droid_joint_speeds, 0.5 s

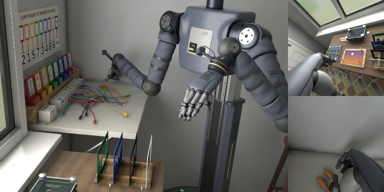R joints 13 4 86 104 -29 -67 69, 130 -712 45, 31 -40 -86, -84 -54 -5, 7, tips 17 31 106, 18 63 108, 6 44 74, -10 40 66, -21 39 59. L joints 17 45 2 139 45 -107 33, 423 292 260, 0 0 -100, -100 0 0, 96, tips 15 12 123, 21 -106 124, 4 -106 125, -13 -107 122, -28 -104 102. Torso joints 754. Base. Camera 1150 934 646, -59 -74 -34, -79 61 5

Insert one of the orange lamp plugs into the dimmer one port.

[-0.03, -0.01, 0.03, -0.06, 0.02, 0.07, 0.02, 0.93, 0.000, 0.000, 0.000, 0.000, 0.000, 0.000, 0.000, 0.000, 0.000, 0.000, 0.000, 0.000, 0.000, 0.000, 0.000, 0.00, 0.00, 0.00, 0.00, 0.00, 0.00, 0.00, 0.00, 0.000, 0.000, 0.000, 0.000, 0.000, 0.000, 0.000, 0.000, 0.000, 0.000, 0.000, 0.000, 0.000, 0.000, 0.000, 0.001, 0.000, 0.000, 0.000]
